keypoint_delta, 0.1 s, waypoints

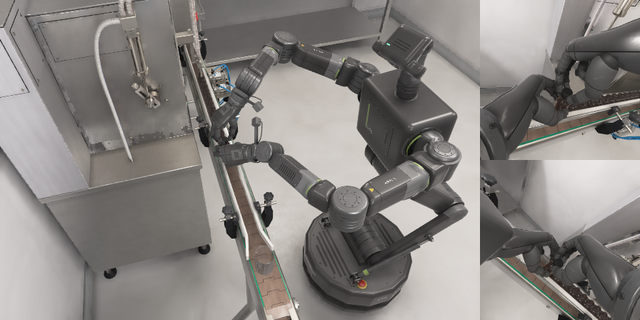R -84 868 941, 1 100 1, -90 1 -44, 13, tips 17 35 123, 24 62 125, 5 62 124, -10 40 61, -21 40 56. L -82 909 939, -21 59 78, 97 0 26, 25, tips 15 -30 124, 24 -70 125, 6 -70 125, -10 -43 56, -22 -42 51. Camera 1884, -3 72 69, 100 4 0

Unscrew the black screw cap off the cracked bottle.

R500500501484501497512500499t501524490i498486495m500487494r500500498l501500499 L500501500486501497513501504t504465484i498519495m499517493r500500500l500500500
